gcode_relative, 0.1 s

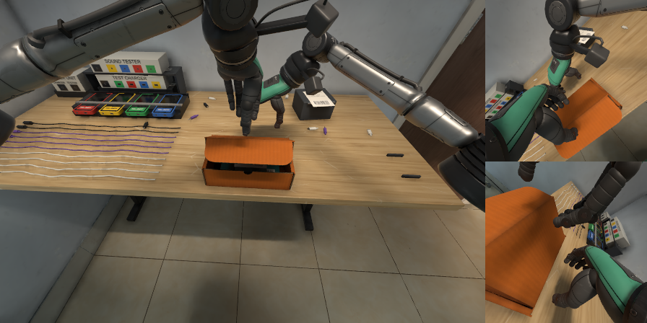R 647 -54 894, 13 -2 -99, 11 99 -1, 68, tips 15 5 124, 21 88 125, 4 89 125, -13 89 122, -28 91 109. L 526 -13 982, -12 1 -99, -98 18 12, 52, tips 15 -14 125, 21 -80 126, 4 -80 126, -13 -81 122, -27 -83 109. Base. Head 0 31. Camera 196 0 1195, 71 0 -71, 0 -100 0

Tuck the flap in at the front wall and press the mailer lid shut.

T1 G91 G1 X-2.5 Y0.0 Z-7.7 A0.0 B0.0 C0.0 S68.5
T2 G91 G1 X-4.2 Y1.2 Z-10.5 A-0.6 B-2.6 C-0.1 S52.2
